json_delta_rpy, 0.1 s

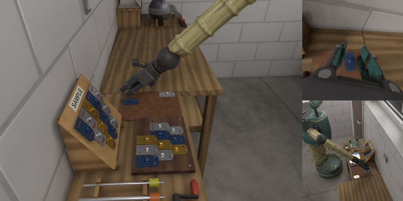R 967 -319 78, 70 23 -68, 32 -95 0, 40. Base. Camera 405 281 571, 49 -66 -57, -81 -58 -2

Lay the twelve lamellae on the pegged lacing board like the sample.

{"arm": {"position": {"x": 0.9, "y": -1.2, "z": -5.1}}}
